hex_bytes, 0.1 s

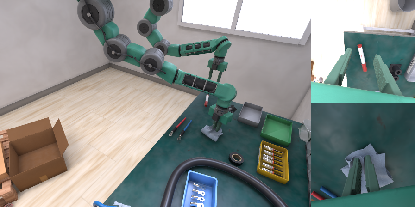R 348 669 717, 0 100 0, 60 0 -80, 10. L 407 547 1071, 0 100 0, 72 0 -69, 50. Base. Camera 1439, 2 57 82, 100 -3 0

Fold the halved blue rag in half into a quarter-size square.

7FE7FE80D8098067FEF2C800800800800800800848800800800
